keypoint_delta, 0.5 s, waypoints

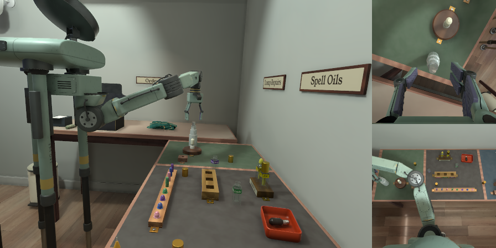R 56 194 1346, 0 100 -1, -96 0 -30, 74. Base. Camera 372, 1 17 99, 100 -4 0

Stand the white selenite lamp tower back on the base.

R501508504499500501499501500 B500500500
